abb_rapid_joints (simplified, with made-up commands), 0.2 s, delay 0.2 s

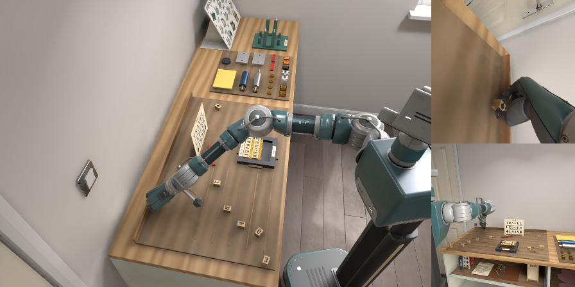R joints 86 26 -120 52 69 -24 7, 782 -220 892, 28 -41 -87, 82 58 -1, 8, tips 15 31 125, 15 63 126, 6 44 74, -10 40 66, -21 39 60. Torso joints 741. Base. Camera 623 488 2030, -8 -65 -75, -99 14 -2
MoveAbsJ [86.1,26.4,-119.7,52.1,68.6,-24.2,7.3], v10, fine, tool0;
g_MoveTo 8.0;
Set_thumb [15.0,30.6,124.7];
Set_index [15.4,63.4,125.8];
Set_middle [6.2,43.7,73.9];
Set_ring [-10.0,39.8,65.8];
Set_little [-21.0,39.2,59.8];
Set_torso [740.8];
Set_base [0.0,0.0,0.0];

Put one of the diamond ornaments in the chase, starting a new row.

MoveAbsJ [86.2,26.5,-119.7,52.1,68.7,-24.3,7.2], v10, fine, tool0;
g_MoveTo 0.0;
Set_thumb [16.0,38.6,121.7];
Set_index [16.3,54.9,122.8];
Set_middle [6.2,43.7,70.9];
Set_ring [-10.0,39.8,62.8];
Set_little [-20.1,39.2,56.4];
Set_base [0.0,0.1,0.0];
